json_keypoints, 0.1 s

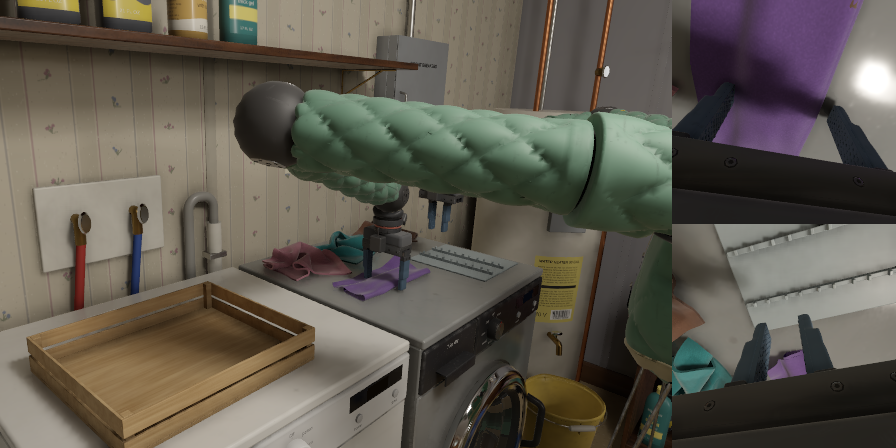R 706 -231 102, 0 0 -100, -100 1 0, 29. L 693 21 18, 0 0 -100, -100 1 0, 93. Base. Camera 35 944 449, 64 -72 -26, -74 -67 4
{"right": {"points": [705.7, -231.1, 221.6, 729.8, -231.1, 101.6, 681.2, -230.5, 101.7]}, "left": {"points": [693.2, 21.1, 138.0, 636.5, 21.4, 18.2, 749.0, 19.8, 17.8]}, "base": [0.0, 0.0, 0.000]}

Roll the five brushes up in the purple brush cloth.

{"right": {"points": [705.8, -231.1, 221.6, 729.9, -231.0, 101.6, 681.2, -230.5, 101.7]}, "left": {"points": [695.4, 10.2, 137.6, 638.8, 10.4, 17.7, 751.3, 8.8, 17.4]}}
